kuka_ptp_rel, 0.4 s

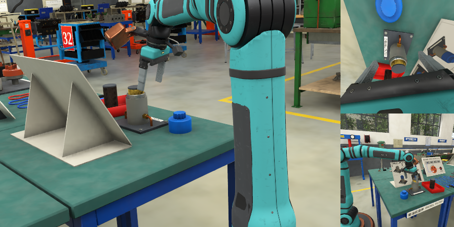R joints 24 -2 98 11 72 -48, 646 -213 153, 26 8 -96, -37 93 -2, 110. Base. Camera -379 616 423, 72 -64 -28, -67 -74 -6

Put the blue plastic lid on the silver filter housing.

PTP_REL {A1 1.88, A2 -1.95, A3 5.50, A4 -8.29, A5 3.23, A6 -39.16}
